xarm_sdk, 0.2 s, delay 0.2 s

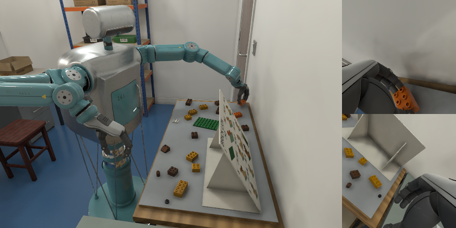R 373 -370 226, 0 0 -100, 97 26 0, 43, tips 15 18 125, 21 76 125, 4 76 125. L 611 541 56, 1 0 -100, -37 -93 0, 43, tips 15 -18 124, 21 -76 125, 4 -77 125. Base. Camera 797 -807 659, -40 79 -47, 90 44 -4
right.set_servo_cartesian([373.2, -370.3, 225.7, -179.9, 0.3, 104.9])
right.set_gripper_position(385)
right.move_thumb(15.1, 17.5, 124.6)
right.move_index(21.0, 75.7, 125.1)
right.move_middle(4.2, 76.4, 124.8)
left.set_servo_cartesian([611.2, 540.6, 56.3, -180.0, -0.4, -21.7])
left.set_gripper_position(384)
left.move_thumb(15.3, -17.8, 124.3)
left.move_index(21.1, -75.8, 125.4)
left.move_middle(4.3, -76.6, 125.2)
base.move(0.0, 0.0, 0.0)

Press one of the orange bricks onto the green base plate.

right.set_servo_cartesian([373.0, -370.3, 225.8, -179.9, 0.3, 104.9])
right.move_index(21.0, 75.9, 125.1)
right.move_middle(4.2, 76.6, 124.9)
left.set_servo_cartesian([591.8, 468.8, 84.0, -180.1, 0.0, -39.3])
left.set_gripper_position(243)
left.move_thumb(17.3, -42.5, 118.2)
left.move_index(20.4, -58.5, 121.3)
left.move_middle(4.3, -66.3, 123.0)
base.move(-0.2, 0.1, 0.0)
